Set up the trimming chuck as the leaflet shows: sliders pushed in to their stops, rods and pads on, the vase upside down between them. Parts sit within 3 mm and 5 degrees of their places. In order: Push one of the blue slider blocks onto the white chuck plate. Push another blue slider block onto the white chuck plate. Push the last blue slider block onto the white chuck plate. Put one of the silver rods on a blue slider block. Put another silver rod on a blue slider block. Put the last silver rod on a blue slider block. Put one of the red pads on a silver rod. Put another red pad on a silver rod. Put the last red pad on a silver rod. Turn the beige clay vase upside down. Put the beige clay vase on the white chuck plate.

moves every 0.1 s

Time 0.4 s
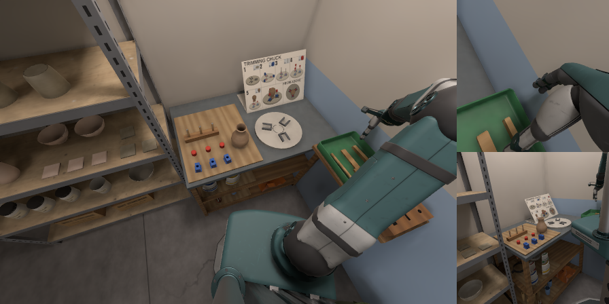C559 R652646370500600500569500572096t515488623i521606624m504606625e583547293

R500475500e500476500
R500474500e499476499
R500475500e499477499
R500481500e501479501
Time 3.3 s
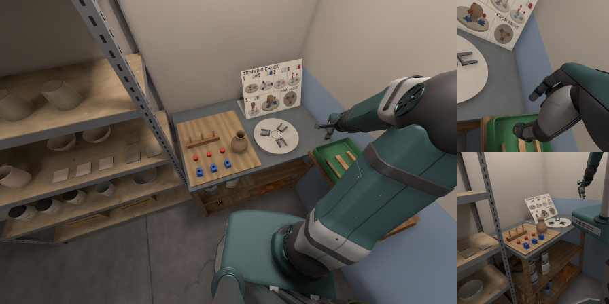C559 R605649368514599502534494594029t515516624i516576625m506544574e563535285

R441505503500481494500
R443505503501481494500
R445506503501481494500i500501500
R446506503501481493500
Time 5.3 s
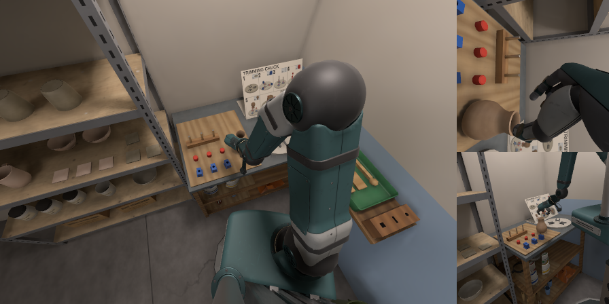C559 R506666365526578558414492550031t515515625i515578626m506544574e531541297

R447515487507481495500
R447517485507481495500
R447519482507481495500
R446520480507481496500
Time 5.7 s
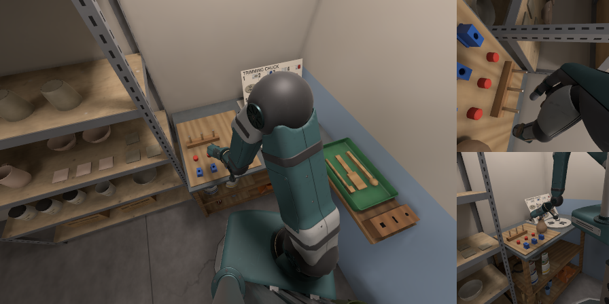C559 R485672360515569570403495525031t515515625i515578626m506544574e518547301

R447521477507482496500
R449523475506483497500
R452526474506484498500
R456529473506485498500
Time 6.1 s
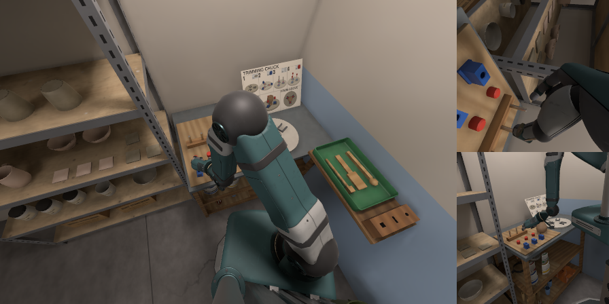C559 R465682350500562578400498502031t515515625i515578626m506544574e503557303

R465529477505488498500
R477528483503491499500
R488520489502495500500
R495510495
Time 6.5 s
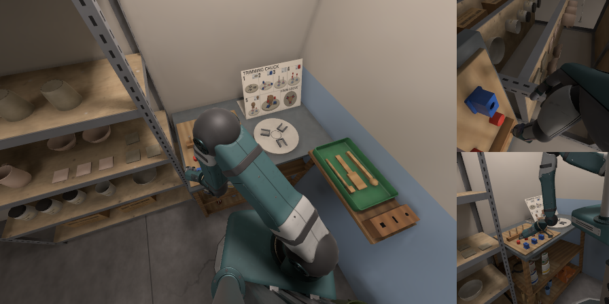C559 R457691345493559581400500491031t515515625i515578626m506544574e493568304

hold
hold
R500501500t500502500i500499500
R503510502500501500500t500505499i500496499
R506520503t501517497i501484497m500500498
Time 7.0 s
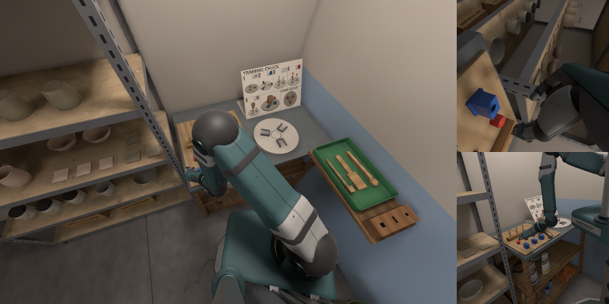C558 R457693345493558581400500492028t515517625i515577625m506544574e492570305

R507528504500502500500t500506499i500495499m500500499
R505529503t501516497i501485497m500500498
R503526501t499494502i499506502m500500501
R501520500
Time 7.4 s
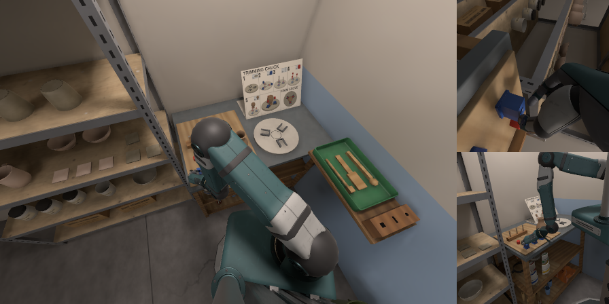C559 R459704346494558581400500493009t515530623i516565624m506543572e489582309

R500512500t500489502i499509502m500500502
Rt501495500
Rt501499500
hold
Rt500507500i500494500
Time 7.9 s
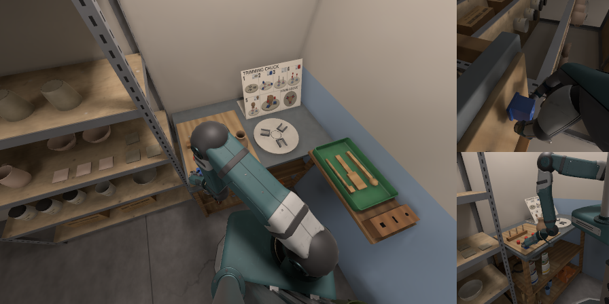C559 R459707346494558581400500493024t515520625i515573626m506543574e488585310

hold
Rt500506500i500494500
Rt500505500i500494500
Rt500505500i500494500
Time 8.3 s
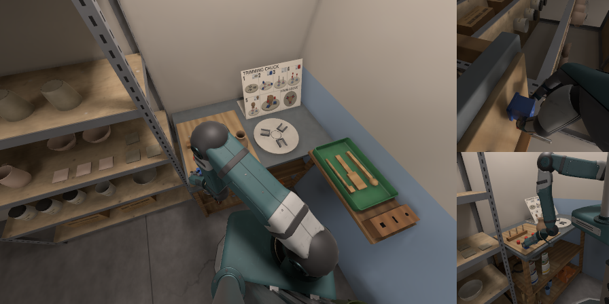C559 R459707346494558581400500493013t515527625i515567626m506543574e488585310

Rt500505500i501494500
Rt500502499i500497499
Rt500505498i501493498m500500499
Rt500509497i501490497m500500497
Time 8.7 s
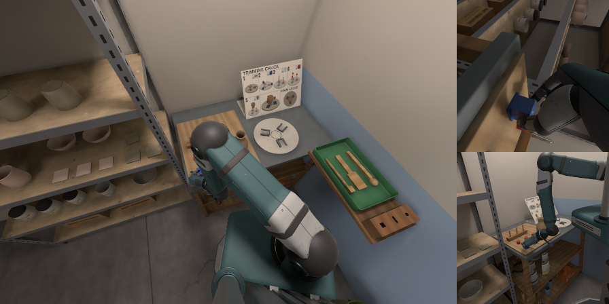C559 R459707346494558581400500493010t515529625i515564626m506544574e488585310

hold
R501499501t501510497m500500497
R502491506500501500500m500500497
R504481514500503500500i502490497m500500497
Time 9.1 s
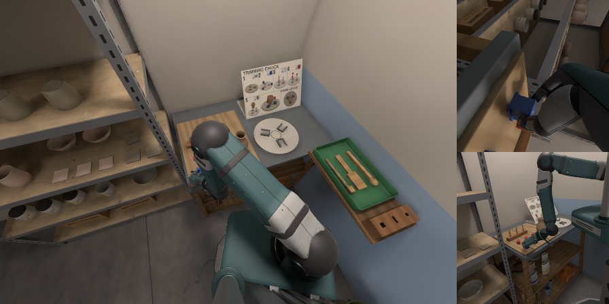C559 R459706347495558581400500494009t515530624i515563626m506544570e489583310

R507473526500505500500
R512470536499508500500m500500497
R517469541500509500500
R521469542500509500500t501509498m500500497
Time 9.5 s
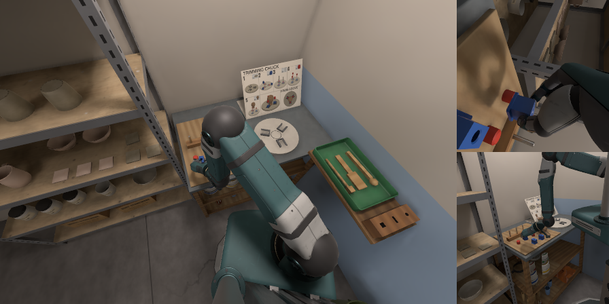C559 R464694360503559581400500504009t515529624i516563625m507544567e497572312

R524471542500509500500
R528472541500510500500m500500497
R531474540500510500500
R534476539500510500500
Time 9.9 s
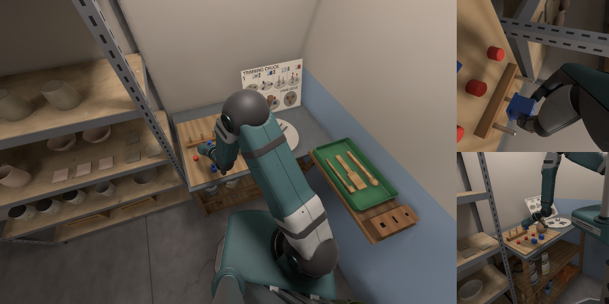C559 R474683377514559580401500517009t516529624i516562625m507544564e509563313

R537480539500510500500t501510498i501491498m500501499
R539482537501510500500
R541485536501510500500
R544488535500510500500
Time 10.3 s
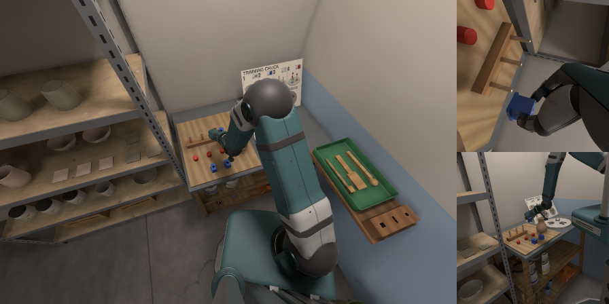C559 R490675392525558577405500531009t516530624i516563626m507545563e519559315

R546492534500511500500
R547496532500510500500
R548501530500510500500
R549505528500510500500
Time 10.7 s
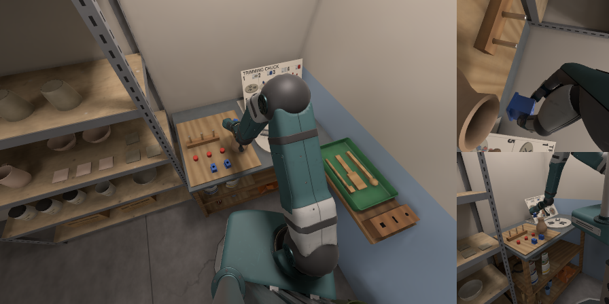C559 R509673405536559572411500545009t516530624i516563626m507545563e528560319

R549511526500510500500
R548517524500509499500
R546525520501508499500
R543531516501508500500
